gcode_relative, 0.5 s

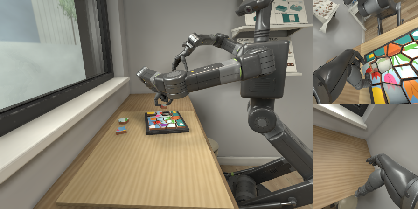R 485 -178 255, 0 0 -100, 97 -26 0, 96, tips 15 -12 123, 21 106 124, 4 106 125, -13 107 122, -28 104 102. L 480 131 73, 0 -1 -100, 75 67 0, 18, tips 17 -24 107, 17 -68 107, 6 -45 63, -10 -43 56, -22 -42 51. Base. Camera 94 1006 395, 42 -85 -31, -90 -43 -3

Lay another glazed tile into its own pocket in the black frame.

T2 G91 G1 X-11.9 Y-3.8 Z-15.0 A0.1 B-0.2 C-8.5 S2.3
